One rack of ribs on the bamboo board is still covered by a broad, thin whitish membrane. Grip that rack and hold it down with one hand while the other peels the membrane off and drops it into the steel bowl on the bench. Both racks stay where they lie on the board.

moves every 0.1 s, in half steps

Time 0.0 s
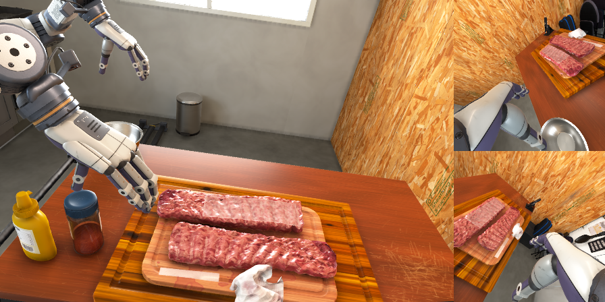C533 R466583342500600500600500493096t515488623i521606624m504606625r487607622l472604602e400559275 L434581462500600500400500507096t515512623i521394624m504394625r487393622l472396602e356572513

hold
Lm500502500
Li498500500m500519499r500511501l500502501
Li496500500m500544485r500542494l502524507
Li495500500m501555462r502564467l506554496
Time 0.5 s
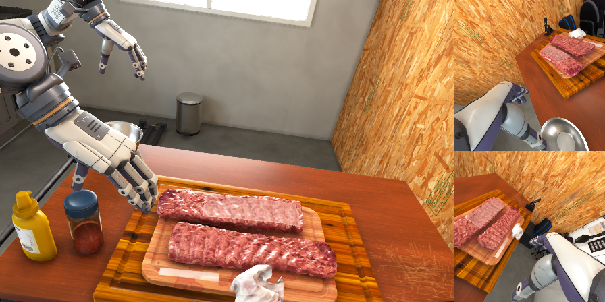C533 R466583342500600500600500493096t515488623i521606624m504606625r487607622l472604602e400559275 L434581462500600500400500507086t515512623i518395624m504427618r487422620l473410608e356572513

Lm502542456r503552448l507561468
Li498500500m502518468r502524456l504538454
Ll502512463
Lm501501494r500500495l500500483
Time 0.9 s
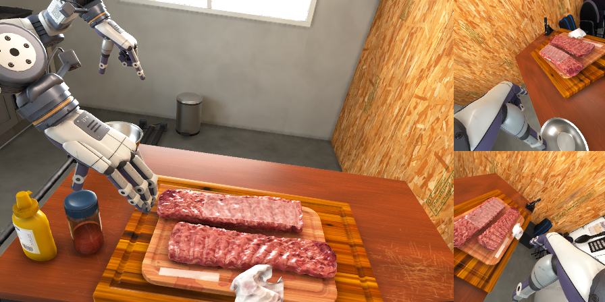C533 R466583342500600500600500493096t515488623i521606624m504606625r487607622l472604602e400559275 L434581462500600500400500507072t515512623i516395624m506456578r490460571l478461563e356572513

Lt500499500i500501500m500500496r500499495l501500494
R501502504504504501500 L507502497t500489501i500511501
R503504509508508501500 L513506492500502500500t500486501i500512501
R507506517518516501500 L525512486500504500500t500486499i499515495r500500499
